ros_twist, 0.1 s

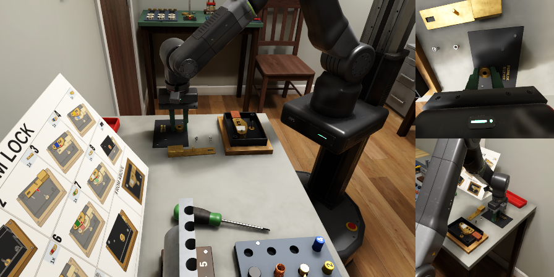R 574 -192 17, -1 0 -100, 86 -51 -1, 26. Base. Camera 942 434 489, -50 -65 -58, -81 59 3

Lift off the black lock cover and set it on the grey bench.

twist: {linear: {x: 0.000, y: 0.000, z: 0.000}, angular: {x: 0.00, y: 0.00, z: 0.00}}
gripper: {position: 0.041}
cmd_vel: {linear: {x: 0.000, y: 0.000}, angular: {z: 0.00}}
